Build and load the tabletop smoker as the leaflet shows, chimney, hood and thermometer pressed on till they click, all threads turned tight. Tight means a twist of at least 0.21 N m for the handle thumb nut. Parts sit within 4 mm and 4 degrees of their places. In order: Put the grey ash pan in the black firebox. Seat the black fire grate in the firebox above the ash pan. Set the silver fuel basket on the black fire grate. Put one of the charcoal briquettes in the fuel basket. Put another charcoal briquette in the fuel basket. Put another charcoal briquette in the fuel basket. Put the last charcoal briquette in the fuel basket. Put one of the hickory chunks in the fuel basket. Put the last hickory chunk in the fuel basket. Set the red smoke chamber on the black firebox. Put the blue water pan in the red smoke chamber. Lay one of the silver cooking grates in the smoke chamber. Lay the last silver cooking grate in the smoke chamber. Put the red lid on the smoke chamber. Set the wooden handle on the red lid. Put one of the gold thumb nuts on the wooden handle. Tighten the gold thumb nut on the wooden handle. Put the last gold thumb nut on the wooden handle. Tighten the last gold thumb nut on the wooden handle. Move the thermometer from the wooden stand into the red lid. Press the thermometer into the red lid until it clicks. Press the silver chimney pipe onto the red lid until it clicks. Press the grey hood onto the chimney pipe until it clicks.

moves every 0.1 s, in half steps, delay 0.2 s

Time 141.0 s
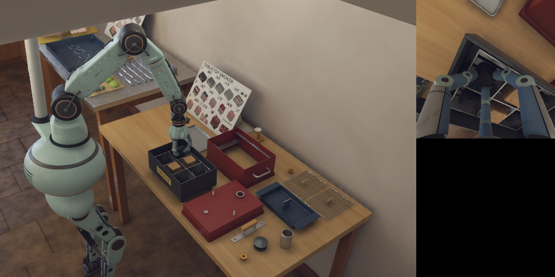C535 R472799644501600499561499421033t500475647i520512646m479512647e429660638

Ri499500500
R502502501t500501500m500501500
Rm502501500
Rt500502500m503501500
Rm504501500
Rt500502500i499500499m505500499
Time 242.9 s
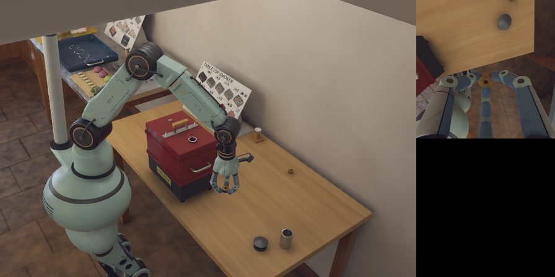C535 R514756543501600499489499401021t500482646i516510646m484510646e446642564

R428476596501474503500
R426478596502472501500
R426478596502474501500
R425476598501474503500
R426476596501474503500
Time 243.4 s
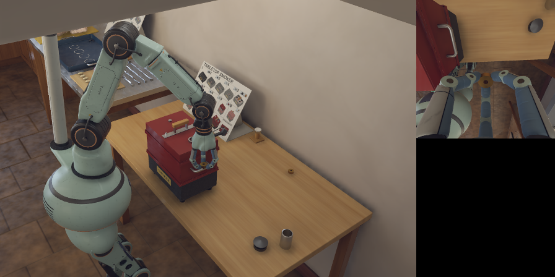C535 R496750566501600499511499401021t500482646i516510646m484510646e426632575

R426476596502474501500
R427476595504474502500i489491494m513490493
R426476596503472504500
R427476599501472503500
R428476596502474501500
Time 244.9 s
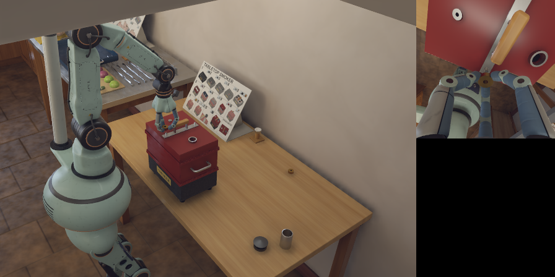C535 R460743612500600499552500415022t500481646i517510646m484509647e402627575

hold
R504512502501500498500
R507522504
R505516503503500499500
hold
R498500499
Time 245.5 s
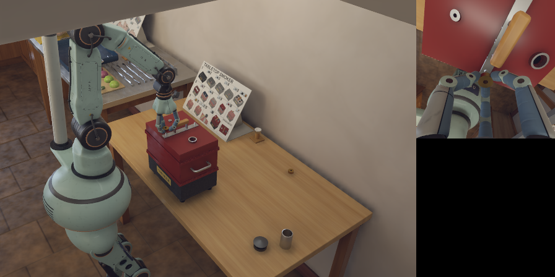C535 R461746612500600500552500415022t500481646i517510646m484509647e404628577

hold
hold
R500504500498500499500
R500506500
hold
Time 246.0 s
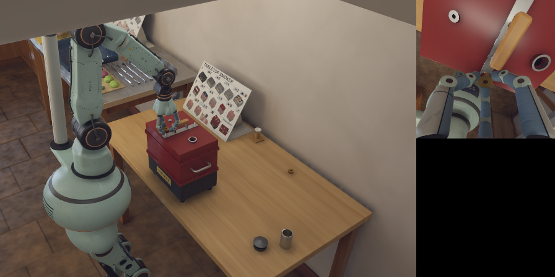C535 R461747612501600501552500414022t500481646i517510646m484509647e404628577

R500502500
R499502502
R497502501
R498500499
R499500497i493494496
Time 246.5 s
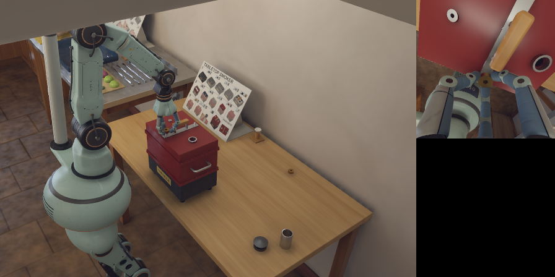C535 R461748613501600500552500415022t500481646i517510646m484509647e405628577

R501500498499500502500
R503500499
R502502501
hold
R499506502
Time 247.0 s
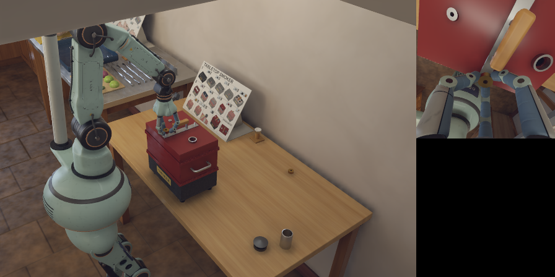C535 R461748612500600500552500414022t500481646i517509646m484509647e405628577

R500508500
R500510500
R500510500
hold
R500502500
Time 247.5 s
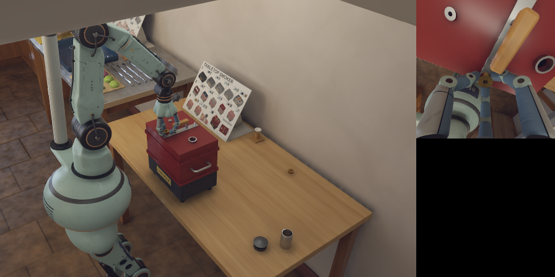C535 R461750612500600500552500415022t500481646i517509646m484509647e407628579

Rt500510496i491493495m511492494
Ri492494496m509493495
Rt500507497i494495497m507494496
R500500500t500503499i498498499m502498499
R500496500t500499500i501501500m499501500
R500486500t500497500i503502500m497502500
R500474500
R500468500
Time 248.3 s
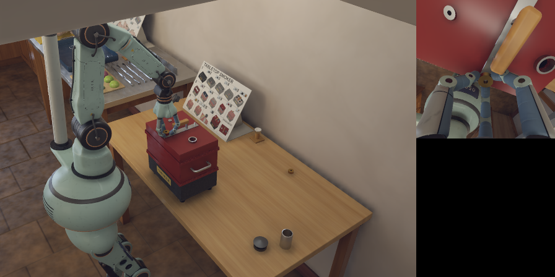C535 R461749612500600500552500415026t500479647i519510646m482510647e406628578

R502470501t500499500i500500501m498501500
R502480501t500499500
hold
Ri500501500
hold
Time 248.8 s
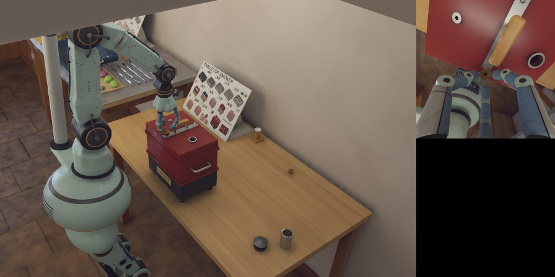C535 R461743612501600500552500414030t500477646i520511647m480512646e402627575

R500500500500492500500t500505500i495497500m504498500
R500500500500450500500
R500500500500406500500t500505500m504498500
R500500500500386500500t500505500i495497500m504497500
R500500500500384500500t500505500i495497500m504497500
R500500500500384500500t500505500i495497500m504497500
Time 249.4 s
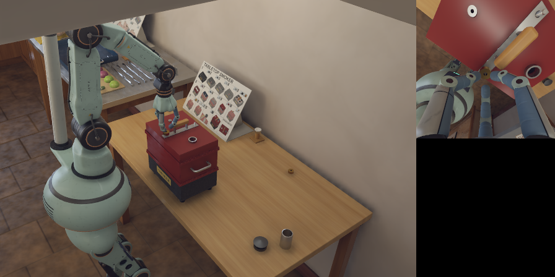C535 R461743612501600500585499447020t500482647i515509647m484510647e402627575

R500500500500382500500t500505500i494497499m505498500
R502500501500384500500t500505500i494497499m505498500
R502502501500384500500t500505500i495497500m505498500
R500502500500382500500t500505500i496497500m505497500
R500500500500384500500t500505500i497498500m505497500
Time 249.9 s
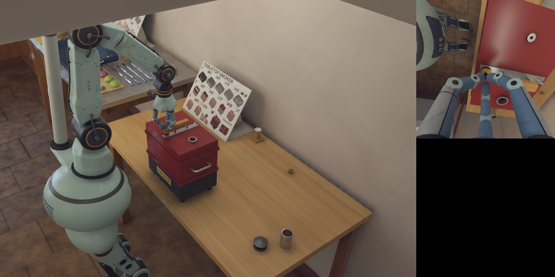C535 R461743612501600500586499552004t500490647i507504647m490506647e402627576

R500498500500382500500m505497499
R500500500498384499500t500505497i493496496m506496496
R500500500498384499500t500506497m506496496
R500500500500384500500
R500500500500384500500
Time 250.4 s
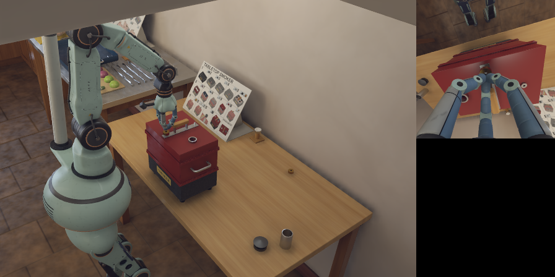C535 R461743612501600500493500600000t500493647i506504648m493504647e402627576

R500500500500384500500
R499500502500384500500
R500502500500384500500t500505497
R500508500500382500500
R500516500501392498500
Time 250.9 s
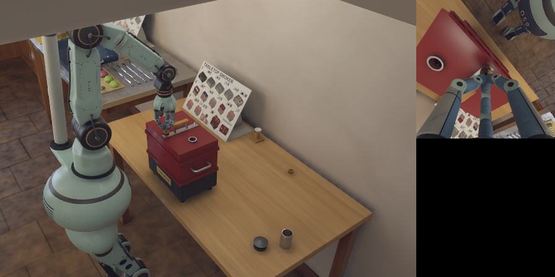C535 R461743613500600500408500540000t500493647i506504648m493504647e402627576

R500522500501430498500
R498522499498482499500
R500514500500544500500t500504498i494497497
R500514500500590500500t500508496i489494494m510494494
R500514500500614500500t500512493i484491490m515491490
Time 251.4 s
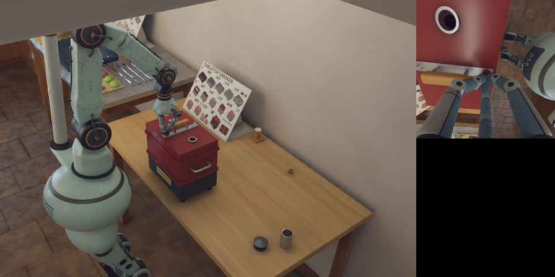C535 R461746612501600500401501483000t500493647i506504647m493504647e404628577

R500514500502618501500t500513493
R502514501502620501500
R502512501500618500500
R502512501500616500500
R502512501502616501500i484490491m515491491
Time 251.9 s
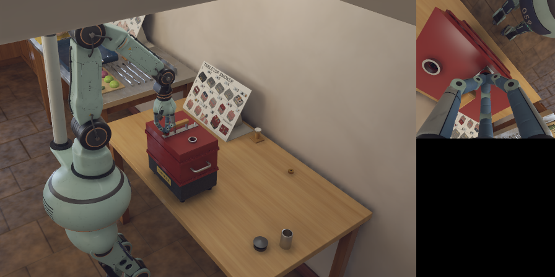C535 R461747612501600500435501576000t500494646i505504646m494504646e404628577

R502512501502618501500
R502512501502618501500
R502514501500616500500i484491490
R503514499500618500500
R503514499502618501500
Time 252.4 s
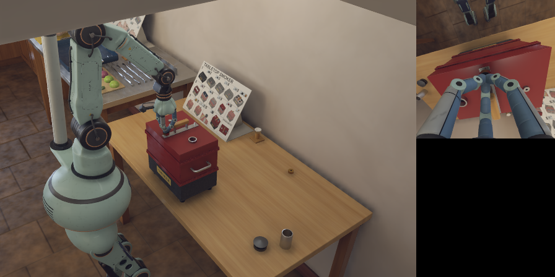C535 R461747612501600501536499593000t500494647i505503647m494503647e404628577

R503514499502616501500
R503514499500618500500
R501514498500616500500
R501514498500616500500
R501514498502616501500
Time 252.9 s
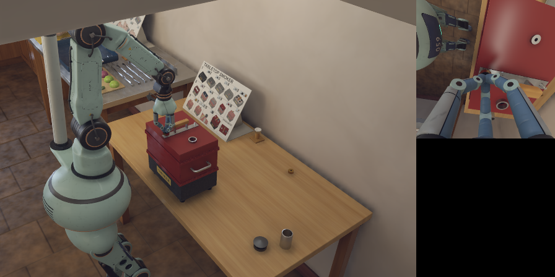C535 R461747613501600500599498512000t500493647i505503647m494503647e404628577

R501514498502618501500
R501514498499618502500
R500514500499618502500
R500514500500618500500
R500514500500620500500
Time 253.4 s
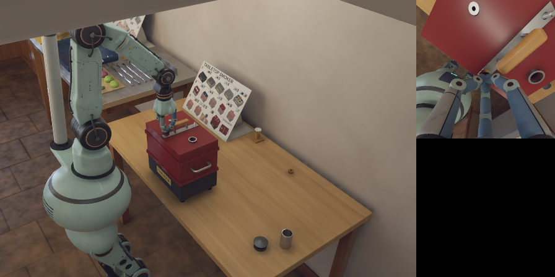C535 R461747613501600500550500413000t500494647i505503647m494503647e404628577

R500514500500620500500
R500514500500616500500
R500514500502608501500
R500514500501570503500
R500514500499528502500
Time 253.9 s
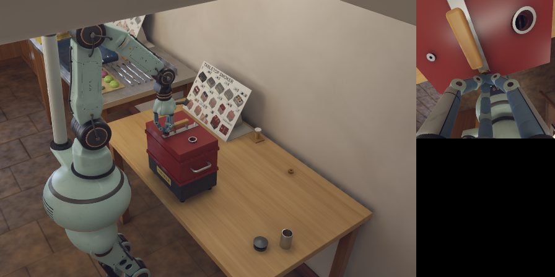C535 R461747612502600500457501410000t500494647i505503647m494503647e404628577

hold
hold
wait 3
R500502500
R500494500500494500500
R500492500500454500500
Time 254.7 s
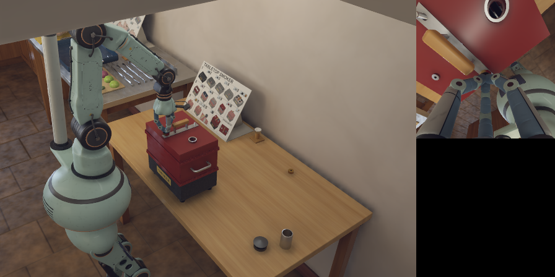C535 R461747612501600500439500421000t500493647i505503647m494503647e404628577

R500496500500410500500
R500500500500388500500
R500500500500384500500
R500500500500386500500
R500500500500384500500
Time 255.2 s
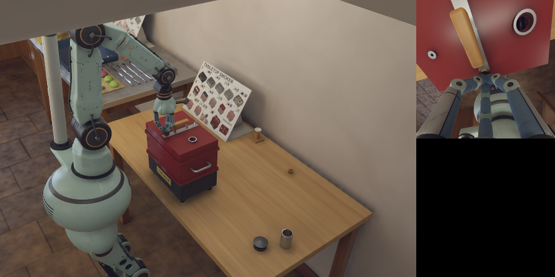C535 R461746612501600500501500400000t500494647i505503647m494503647e404628576

R500500500500384500500t500510495i487492492m512493493
R500500500500386500500t500504498i494497497m504497497
R500500500500384500500
R500500500498384499500i494497497
R500500500498384499500
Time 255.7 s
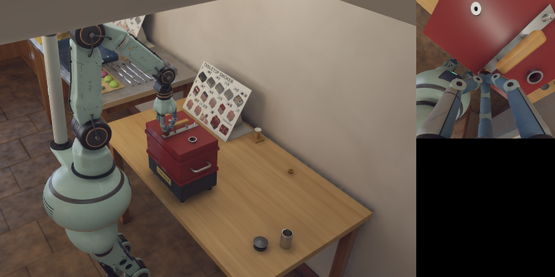C535 R461746612501600500588499453000t500493647i506504647m493504647e403628576

R500500500500386500500
R500500500499384502500
R500500500500384500500
R500502500500384500500
R500502500498386499500t500504497i495497496
